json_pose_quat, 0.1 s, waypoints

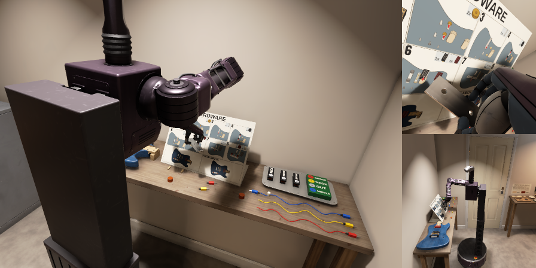R 440 -18 162, 0 0 -100, 78 -63 0, 17, tips 14 19 91, 14 58 92, 5 38 53, -8 36 47, -18 35 43. Base. Camera -358 -443 657, 81 40 -44, 47 -88 7
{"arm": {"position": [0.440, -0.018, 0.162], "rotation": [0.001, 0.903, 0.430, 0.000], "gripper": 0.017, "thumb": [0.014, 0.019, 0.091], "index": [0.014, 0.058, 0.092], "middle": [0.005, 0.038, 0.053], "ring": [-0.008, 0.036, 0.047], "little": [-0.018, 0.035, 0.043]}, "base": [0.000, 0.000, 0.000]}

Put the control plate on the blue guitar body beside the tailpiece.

{"arm": {"position": [0.439, -0.018, 0.163], "rotation": [0.002, 0.903, 0.430, 0.000], "gripper": 0.002, "thumb": [0.014, 0.026, 0.089], "index": [0.015, 0.050, 0.089], "middle": [0.005, 0.037, 0.054], "ring": [-0.008, 0.036, 0.048], "little": [-0.018, 0.035, 0.044]}, "base": [-0.002, 0.012, 0.061]}
